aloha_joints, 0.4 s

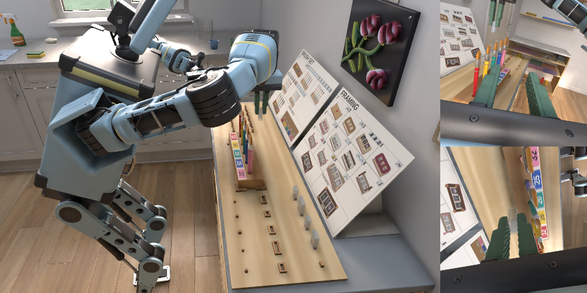R joints 141 25 -96 89 -68 95 -26, 509 -103 1099, 0 1 -100, -100 1 0, 12. L joints 75 93 -68 137 14 34 -120, 356 195 1066, 25 -97 4, -97 -25 1, 36. Torso joints 410. Base. Camera 318 -989 1559, 6 83 -55, 100 -9 -2
[1.308, 1.629, -1.191, 2.383, 0.245, 0.602, -2.098, 0.32, 2.453, 0.435, -1.667, 1.551, -1.184, 1.659, -0.449, 0.11, 0.410, 0.000, 0.000, 0.000]

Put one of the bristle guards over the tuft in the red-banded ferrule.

[1.309, 1.630, -1.191, 2.383, 0.246, 0.603, -2.098, 0.32, 2.463, 0.206, -1.655, 1.458, -1.147, 1.619, -0.318, 0.00, 0.410, 0.000, 0.000, 0.000]
